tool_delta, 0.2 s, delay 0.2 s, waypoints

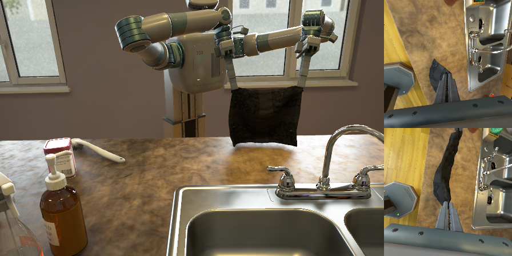R 153 282 1133, 20 95 -26, -4 -26 -97, 4. L 406 281 1126, -22 89 -40, -4 -42 -91, 3. Camera 1541, -1 37 93, 100 3 0

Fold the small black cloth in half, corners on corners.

R488561550500500502502 L512552560501500500497
